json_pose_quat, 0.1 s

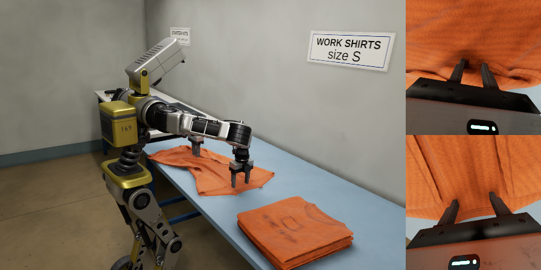R 394 -320 15, 0 0 -100, 99 -12 0, 70. L 423 81 19, -1 -7 -100, 13 99 -7, 37. Base. Camera -541 -1208 724, 58 74 -34, 79 -61 2
{"right": {"position": [0.394, -0.320, 0.015], "rotation": [0.002, 0.749, 0.662, 0.000], "gripper": 0.070}, "left": {"position": [0.423, 0.081, 0.019], "rotation": [0.001, -0.063, -0.997, 0.036], "gripper": 0.037}, "base": [0.000, 0.000, 0.000]}

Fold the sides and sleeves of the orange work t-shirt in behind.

{"right": {"position": [0.394, -0.320, 0.012]}, "left": {"position": [0.423, 0.081, 0.016], "rotation": [0.002, -0.064, -0.997, 0.037]}}
